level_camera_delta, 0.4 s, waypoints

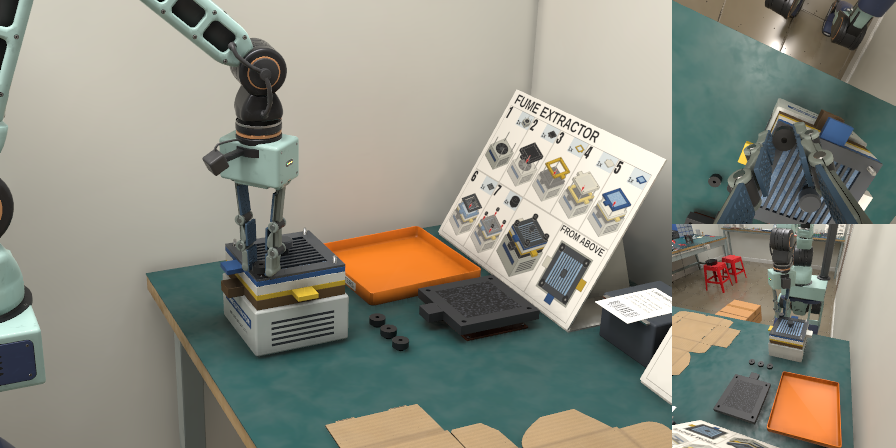R -101 650 1439, 0 100 1, -89 -1 46, 25. Base. Camera 806, 0 38 92, 100 -1 0

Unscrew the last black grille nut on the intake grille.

R500500499500396499494 B500500500
